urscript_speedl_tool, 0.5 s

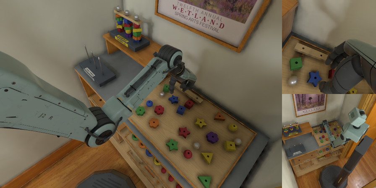R 184 568 512, -8 100 -4, 89 9 44, 48, tips 20 22 149, 31 90 150, 8 90 149, -13 48 80. Base. Camera 678, 0 76 64, 100 0 0

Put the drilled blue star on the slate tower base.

speedl(in_tool([0.008, 0.003, 0.064, 0.00, 0.00, -0.03]), a=5)
rq_move(148)
set_thumb([0.000, 0.000, 0.000])
set_index([0.000, 0.000, 0.000])
set_middle([0.000, 0.000, 0.000])
set_ring([0.000, 0.000, 0.000])
set_base([0.000, 0.000, 0.000])
